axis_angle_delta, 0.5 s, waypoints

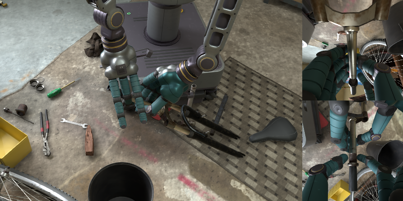R 540 -278 429, 14 16 -98, 99 0 14, 30, tips 0 -31 232, 37 164 206, 0 27 235, -37 165 206. L 547 -221 369, -11 -63 -77, 99 -16 -1, 0, tips 0 15 231, 37 -5 232, 0 -7 235, -37 -4 234. Camera 1372 -420 1402, -62 18 -76, 20 98 7

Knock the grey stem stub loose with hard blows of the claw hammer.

right position: 0.0 0.0 0.0; gripper: 0.9; thumb: 0.0 1.2 -0.2; index: 0.0 -0.4 0.4; middle: 0.0 -1.7 -0.3; ring: 0.0 -0.4 0.4
left position: 0.0 0.1 0.4; rotation: -0.43 0.66 0.62 0.3; gripper: 0.0; thumb: 0.0 -1.6 -0.7; index: 0.0 0.2 -0.1; middle: 0.0 1.2 -0.5; ring: 0.0 1.0 -0.5
